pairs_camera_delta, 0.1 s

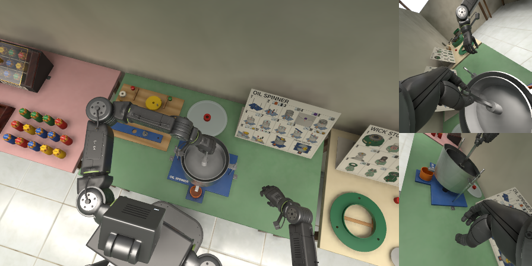R 288 284 1066, -4 36 93, -51 -81 29, 28, tips 13 19 104, 18 60 106, 3 60 105, -11 60 102, -23 62 92. L 30 79 1019, 1 36 93, -98 -19 8, 2, tips 13 -28 104, 14 -48 106, 5 -38 53, -9 -35 47, -18 -34 43. Base. Camera 2055, 3 -36 -93

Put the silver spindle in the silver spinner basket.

R: position x=+0 y=+0 z=+0 thumb thumb_x=+0 thumb_y=+0 thumb_z=+0 index index_x=+0 index_y=+0 index_z=+0 middle middle_x=+0 middle_y=+0 middle_z=+0 ring ring_x=+0 ring_y=+0 ring_z=+0 little little_x=-1 little_y=+1 little_z=+0 | L: position x=-1 y=+8 z=+20 grip=-2 thumb thumb_x=+2 thumb_y=-13 thumb_z=-4 index index_x=+1 index_y=+13 index_z=-5 middle middle_x=+0 middle_y=+0 middle_z=+0 ring ring_x=+0 ring_y=+0 ring_z=+0 little little_x=+0 little_y=+0 little_z=+0 | base forward=+0 left=+0 turn_left=+0.0
